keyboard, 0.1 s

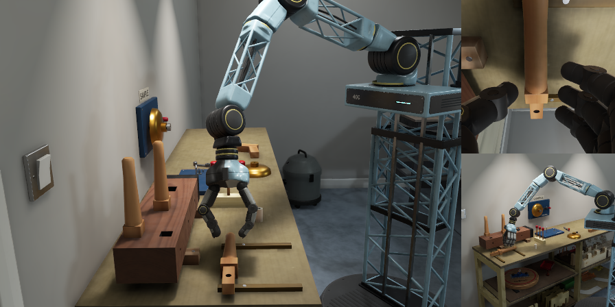R -13 454 976, 2 93 -37, 100 -5 -6, 47, tips 0 -36 176, 30 34 178, 0 34 178, -30 34 179. Camera 1411, -1 25 97, 100 2 0

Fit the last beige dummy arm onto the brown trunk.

> f3 s1 q1 j1
